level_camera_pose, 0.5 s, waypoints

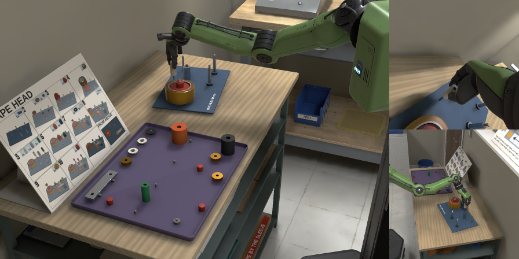R -92 814 1733, -3 100 5, -25 -5 97, 13, tips 15 32 124, 24 60 126, 6 60 125, -10 43 56. Base. Camera 918, -1 54 84, 100 2 0
R477703683497600505475495597013t500500500i500500500m500500500r500500500 B500500500

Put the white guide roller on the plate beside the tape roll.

R477714683497600504473495596000t502518494i498490497m500492497r500499501
